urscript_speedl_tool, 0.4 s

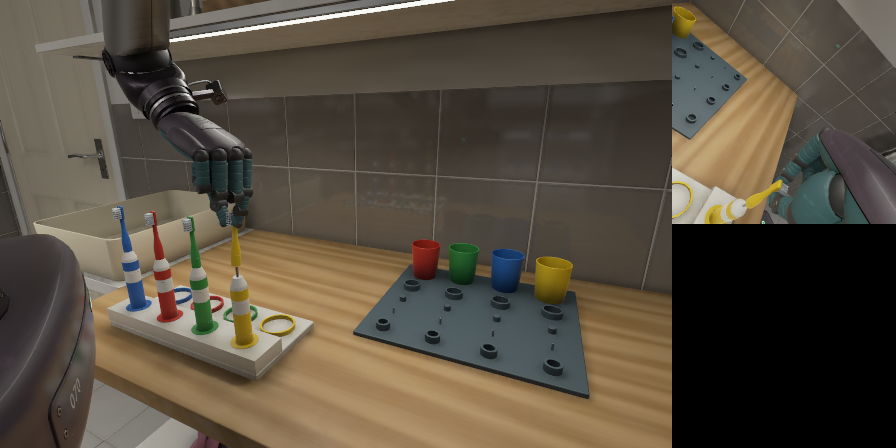R -139 131 472, 5 100 -9, 86 -8 -50, 0, tips 15 37 124, 16 56 126, 7 45 63, -10 43 57, -21 41 52. Base. Camera 351, -1 29 96, 100 3 0

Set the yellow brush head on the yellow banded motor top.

speedl(in_tool([0.000, 0.000, 0.017, 0.00, 0.00, 0.00]), a=5)
rq_move(255)
set_thumb([0.000, 0.000, 0.000])
set_index([0.000, 0.000, 0.000])
set_middle([0.000, 0.000, 0.000])
set_ring([0.000, 0.000, 0.000])
set_little([0.000, 0.000, 0.000])
set_base([0.000, 0.000, 0.000])
